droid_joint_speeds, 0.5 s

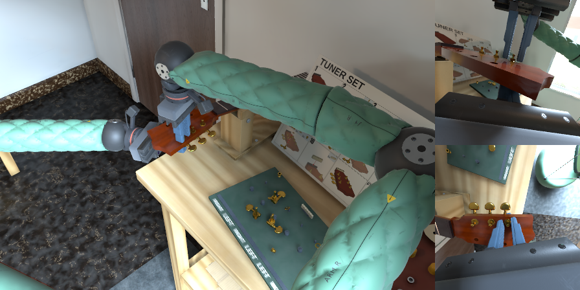R joints 112 18 -97 102 -70 86 -6, 676 117 1025, 0 0 -100, -100 4 0, 16. L joints 80 64 -92 117 18 36 -118, 676 127 973, 6 -98 16, -100 -7 0, 0. Torso joints 517. Base. Camera 73 -295 1719, 62 33 -71, 46 -89 -1

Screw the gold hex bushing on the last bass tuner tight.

[-0.17, 0.02, 0.20, 0.00, -0.13, 0.16, -2.02, 0.85, 0.00, 0.00, 0.00, 0.00, 0.00, 0.00, 0.00, 1.00, 0.001, 0.000, 0.000, 0.000]
